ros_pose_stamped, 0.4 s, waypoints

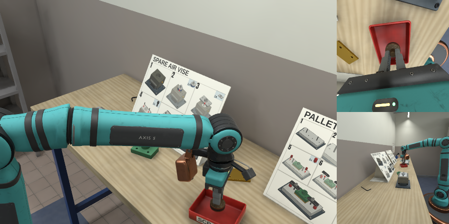R 522 -361 956, 0 0 -100, -95 -32 0, 15. Camera -73 -764 1678, 61 60 -52, 69 -72 -3
pose: {position: {x: 0.5219, y: -0.3614, z: 0.9558}, orientation: {x: 0.813, y: -0.582, z: -0.001, w: 0.000}}
gripper: {position: 0.0147}

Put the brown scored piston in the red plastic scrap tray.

pose: {position: {x: 0.5242, y: -0.3615, z: 0.9214}, orientation: {x: 0.813, y: -0.582, z: -0.001, w: 0.000}}
gripper: {position: 0.0000}
